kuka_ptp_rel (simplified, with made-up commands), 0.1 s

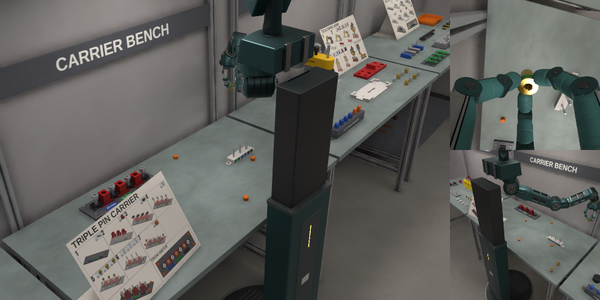R joints 41 62 55 18 -80 155, 574 -391 246, 0 0 -100, -97 24 0, 18, tips 0 -14 151, 17 10 152, -16 9 152. Torso joints 769. Base. Camera -882 1165 1174, 59 -62 -52, -73 -69 -1

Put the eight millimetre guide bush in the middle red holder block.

PTP_REL {A1 -0.05, A2 -0.34, A3 -0.14, A4 0.00, A5 0.48, A6 -0.11}
GRIP(3.1)
SET_torso({t1 8.2})
